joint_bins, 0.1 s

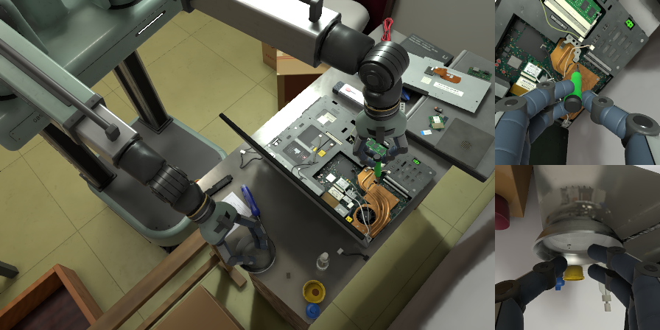R joints -3 69 73 9 -24 -103, 681 -124 36, 70 10 -71, -15 99 -1, 20, tips 0 -19 146, 12 18 147, -12 18 147. L joints 0 89 273 0 -77 -154, 793 173 137, 21 0 -98, 88 44 19, 6, tips 0 11 145, 12 -11 146, -12 -13 146. Torso joints 636. Camera 864 -259 828, -36 32 -87, 78 62 -10

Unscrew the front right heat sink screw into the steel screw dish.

128 128 128 128 128 128 41 128 128 128 128 128 128 128 128 128 128 128 128 128 128 174 0 128 128 128 128 128 128 128 128 128 128
